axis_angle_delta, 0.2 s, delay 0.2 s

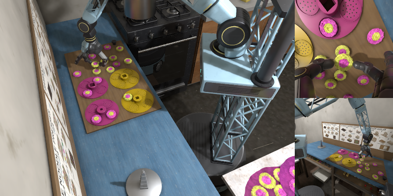R 778 -92 63, 3 -1 -100, 99 -15 3, 48, tips 0 -37 159, 30 113 166, 0 34 160, -30 115 165. Base. Camera 294 915 947, 11 -66 -75, -99 -15 -1

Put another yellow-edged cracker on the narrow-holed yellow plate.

position: -7.5 7.1 0.0; rotation: 0.18 0.98 0.02 0.5; gripper: 3.3; thumb: 0.0 0.2 -0.1; index: 0.0 -0.1 0.1; middle: 0.0 -0.3 -0.1; ring: 0.0 0.3 -0.2
base: 0.0 0.0 0.0
